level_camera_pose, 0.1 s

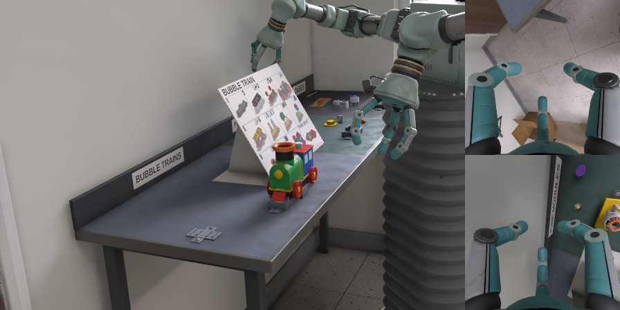R 69 330 2140, -41 86 29, 47 47 -75, 52, tips 0 -34 146, 29 17 146, -29 17 146. L 272 366 1196, -40 89 -22, 37 37 85, 73, tips 0 45 147, 39 -22 146, -39 -22 147. Base. Camera 566, -2 29 96, 100 7 0
R517582785459586529547547425052t500500500i500500500m500500500 L568592549460589478537537585073t500500500i500500500m500500500 B500500500

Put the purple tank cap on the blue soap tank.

R523595801466589531535543417052 L568591549460589478537537585074m499500500
